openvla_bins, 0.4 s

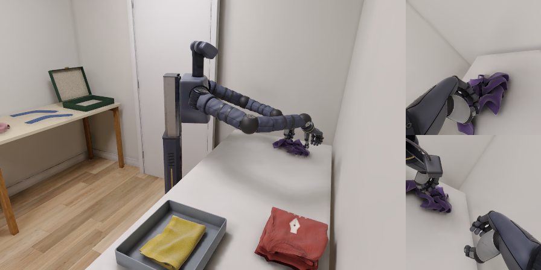R 612 53 1492, 12 88 46, 78 -37 50, 34, tips 15 23 124, 21 71 125, 4 72 125, -12 72 122, -28 74 110. L 569 27 1741, 8 90 43, -86 28 -43, 8, tips 16 -39 121, 21 -61 124, 4 -63 124, -13 -66 121, -28 -68 110. Base. Camera 742, 2 -93 -36

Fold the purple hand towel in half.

130 129 125 128 121 125 90 128 128 128 128 128 128 128 128 128 128 128 128 128 128 128 134 152 122 131 100 110 57 128 130 129 128 127 129 128 127 128 128 128 128 128 128 128 128 128 128
